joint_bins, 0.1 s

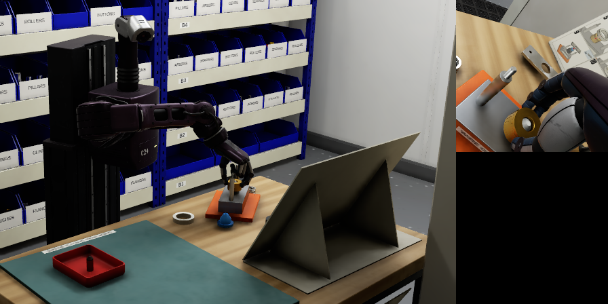R joints 130 60 -119 120 86 -58 43, 475 -179 75, 0 -1 -100, 94 33 -1, 29, tips 12 18 104, 20 59 105, 5 59 105, -8 33 52, -17 33 46. Torso joints 505. Base. Camera 1175 -1877 759, -37 87 -31, 91 40 4

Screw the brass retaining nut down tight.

134 114 120 131 121 110 180 43 128 128 128 128 128 128 128 128 128 128 128 128 128 128 127 128 128 128 128
